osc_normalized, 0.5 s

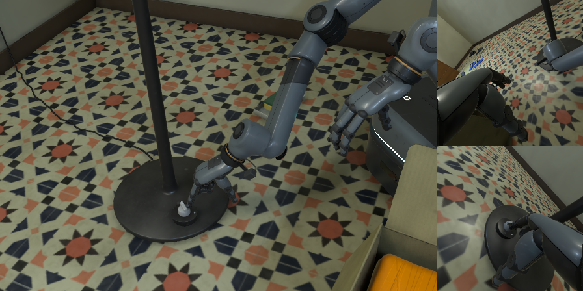R 683 -152 66, 1 -1 -100, 94 -34 1, 71, tips 17 -13 122, 29 105 124, 6 44 75, -13 40 67. L 424 81 374, 0 0 -100, -100 0 0, 96, tips 17 13 122, 29 -106 123, 6 -107 125, -18 -107 121. Camera 937 753 1026, -23 -73 -64, -94 34 -6

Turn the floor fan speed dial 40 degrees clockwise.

[0.000, 0.001, -0.006, 0.000, 0.000, 0.000, -0.48, 0.000, 0.000, 0.000, 0.000, 0.000, 0.000, 0.000, 0.000, 0.000, 0.000, 0.000, 0.000, 0.000, 0.000, 0.000, 0.000, 0.000, 0.000, -1.00, 0.000, 0.000, 0.000, 0.000, 0.000, 0.000, 0.000, 0.000, 0.000, 0.000, 0.000, 0.000]
